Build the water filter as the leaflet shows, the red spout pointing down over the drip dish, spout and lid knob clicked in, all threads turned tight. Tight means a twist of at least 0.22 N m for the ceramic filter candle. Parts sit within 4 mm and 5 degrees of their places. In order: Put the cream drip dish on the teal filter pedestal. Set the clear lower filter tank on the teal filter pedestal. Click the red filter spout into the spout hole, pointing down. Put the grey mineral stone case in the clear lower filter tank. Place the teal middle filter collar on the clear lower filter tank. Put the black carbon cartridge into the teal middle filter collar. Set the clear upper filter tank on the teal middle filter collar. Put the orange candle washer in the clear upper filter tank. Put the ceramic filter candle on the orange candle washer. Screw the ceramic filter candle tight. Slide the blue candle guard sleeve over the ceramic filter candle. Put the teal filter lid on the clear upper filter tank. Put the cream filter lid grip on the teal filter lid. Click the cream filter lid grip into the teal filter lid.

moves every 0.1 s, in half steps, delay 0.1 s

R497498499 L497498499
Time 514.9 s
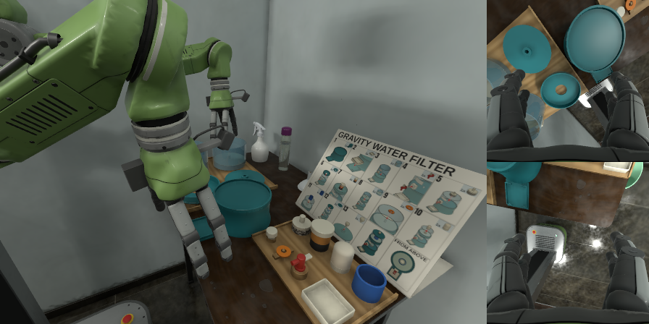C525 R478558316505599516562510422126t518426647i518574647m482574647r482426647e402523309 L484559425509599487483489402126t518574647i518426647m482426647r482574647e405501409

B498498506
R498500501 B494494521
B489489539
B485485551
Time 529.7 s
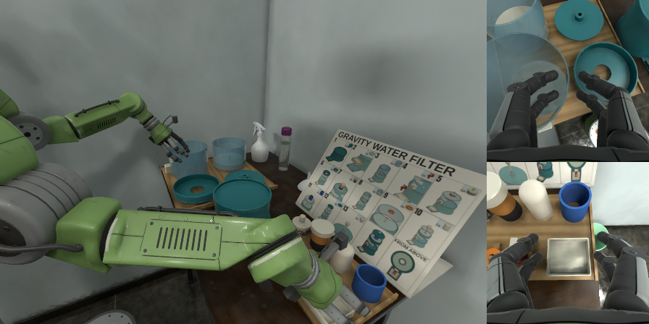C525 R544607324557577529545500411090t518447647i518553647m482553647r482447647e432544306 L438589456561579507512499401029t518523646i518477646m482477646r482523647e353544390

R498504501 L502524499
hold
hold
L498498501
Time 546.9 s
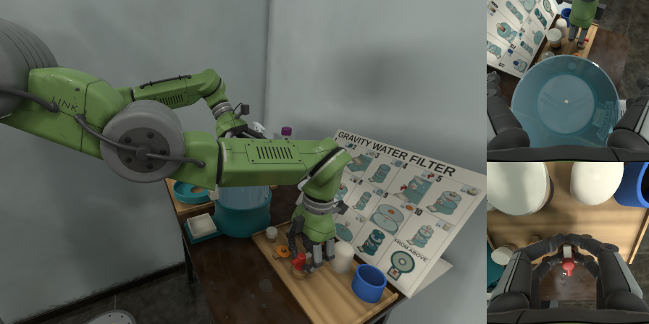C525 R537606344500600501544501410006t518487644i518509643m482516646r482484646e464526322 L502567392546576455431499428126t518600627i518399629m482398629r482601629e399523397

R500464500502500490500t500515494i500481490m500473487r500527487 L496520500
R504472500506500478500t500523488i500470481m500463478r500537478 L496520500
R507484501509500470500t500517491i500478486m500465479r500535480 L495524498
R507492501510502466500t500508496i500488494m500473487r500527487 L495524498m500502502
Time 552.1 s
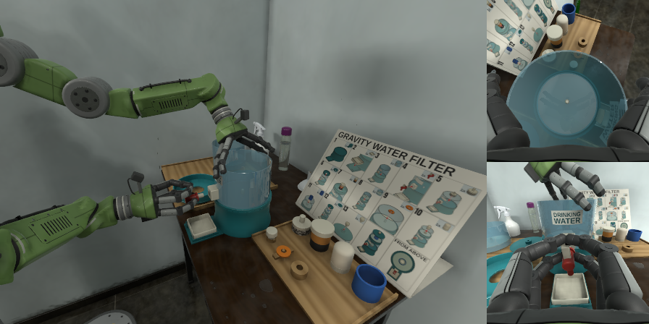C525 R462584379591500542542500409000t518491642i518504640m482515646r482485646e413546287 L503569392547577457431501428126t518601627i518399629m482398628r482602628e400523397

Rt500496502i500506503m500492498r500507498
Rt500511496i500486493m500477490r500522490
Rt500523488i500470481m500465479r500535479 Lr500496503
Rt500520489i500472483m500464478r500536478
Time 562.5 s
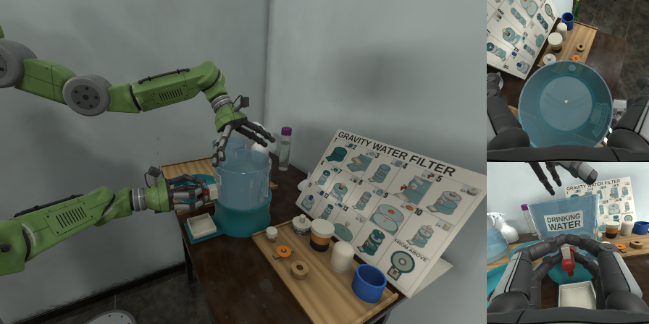C525 R470584384592504539539511408000t518493641i518503640m482515646r482485645e411546290 L502561392546577455431500428126t518601627i518399629m482397629r482602629e400521397

Rt500504498i500493497m500477489r500523489
Rt500497501i500502501m500486494r500514495
Rt500491503i500512505m500496499r500504499
Rt500491503i500513505m500498499r500502499
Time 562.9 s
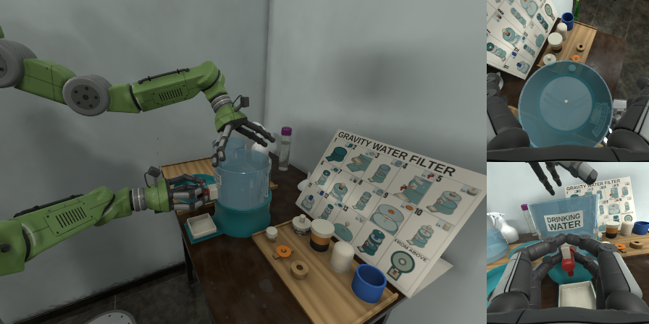C525 R470584384592504539539511408000t518490642i518505641m482515646r482485646e411546290 L502561392546577455431500428126t518601627i518399629m482397629r482602629e400521397

Rt500499501i500502501m500489496r500511496
Rt500514494i500482491m500474488r500525488
Rt500524488i500468480m500463478r500537478
Rt500518490i500475484
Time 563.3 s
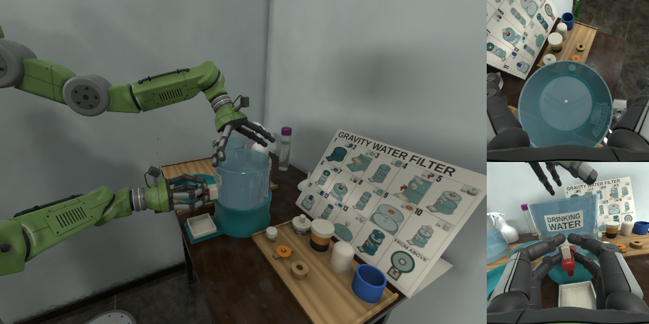C525 R470584384592504539539511408000t518492642i518504640m482515646r482485645e411546290 L502561392546577455431500428126t518601627i518399629m482397629r482602629e400521397

Rt500511494i500484490m500468482r500532482
Rt500504498i500493497m500477489r500523489
Rt500498501i500502502m500486495r500514495
Rt500491503i500512505m500496499r500504499
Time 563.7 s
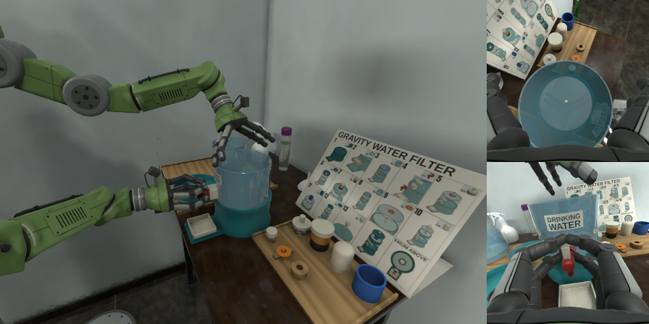C525 R470584384592504539539511408000t518492642i518503640m482515646r482485645e411546290 L502561392546577455431500428126t518601627i518399629m482397629r482602629e400521397

Rt500491503i500513505m500498499r500502499
Rt500498501i500503501m500491496r500509497
Rt500513495i500483492m500476489r500524489
Rt500523488i500468481m500464479r500536479
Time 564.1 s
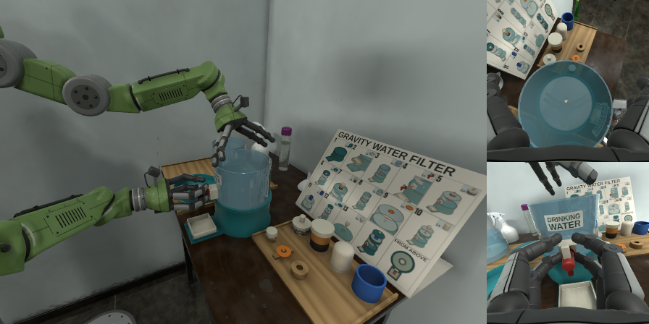C525 R470584384592504539539511408010t518486644i518512644m482516646r482484646e411546290 L502561392546577455431500428126t518601627i518399629m482397629r482602629e400521397

Rm500464478r500536478
Rt500512494i500483490m500467482r500532482
Rt500505497i500492496m500476488r500524488
Rt500498501i500501501m500485494r500515494
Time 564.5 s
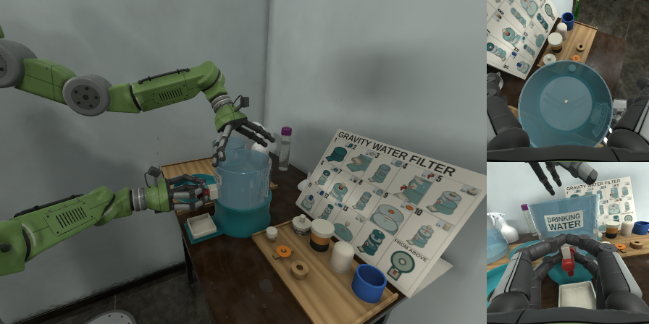C525 R470584384592504539539511408000t518492642i518503640m482515646r482485646e411546290 L502561392546577455431500428126t518600627i518399629m482397629r482602629e400521397

Rt500492503i500511504m500495498r500505498
Rt500491503i500513505m500498499r500502499
Rt500498501i500504502m500491497r500509497
Rt500512495i500484492m500476489r500524489
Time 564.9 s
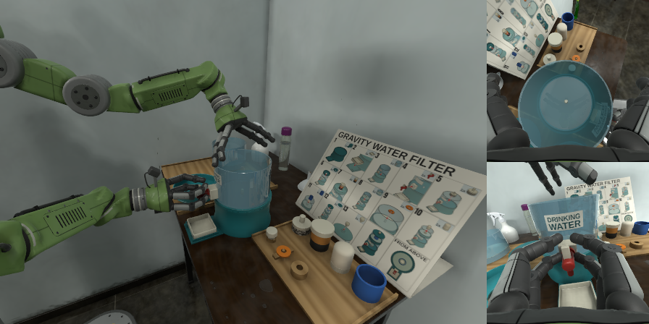C525 R470584384592504539539511408013t518484644i518513644m482516646r482484646e411546290 L502561392546577455431500428126t518601627i518399629m482397629r482602629e400521397

Rt500523488i500469481m500464479r500536479
Rm500464478r500536478
Rt500512494i500483490m500468482r500532482
Rt500505497i500492496m500476488r500524488
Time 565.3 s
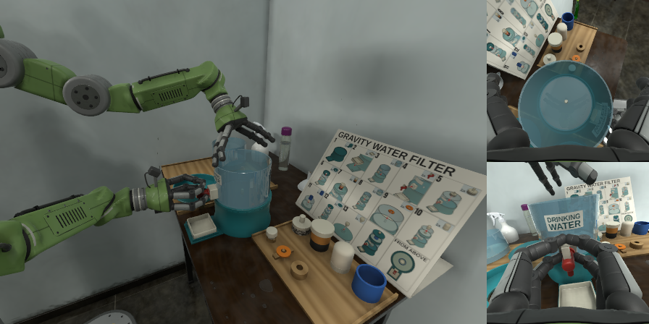C525 R470584384592504539539511408000t518493641i518503640m482515645r482485645e411546290 L502561392546577455431500428126t518601627i518399629m482397629r482602629e400521397

Rt500498500i500501501m500485494r500515494
Rt500492503i500511505m500495499r500505499
Rt500491503i500513505m500498499r500502499
Rt500498502i500504502m500491497r500509497
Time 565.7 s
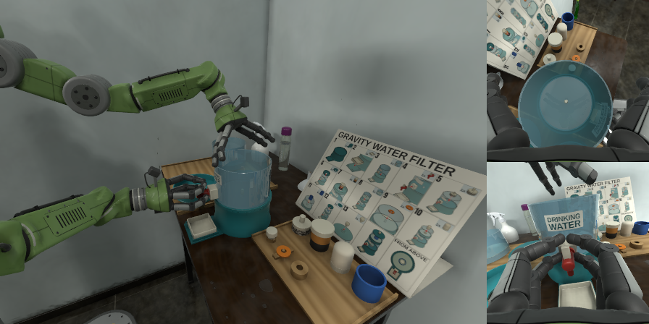C525 R470584384592504539539511408005t518487643i518508643m482516646r482484646e411546290 L502561392547577455431500428126t518601627i518399629m482397629r482602629e400521397

Rt500512495i500484492m500476489r500524489
Rt500523488i500469481m500464478r500536478
Rm500464478r500536478
Rt500512494i500483490m500467482r500532482
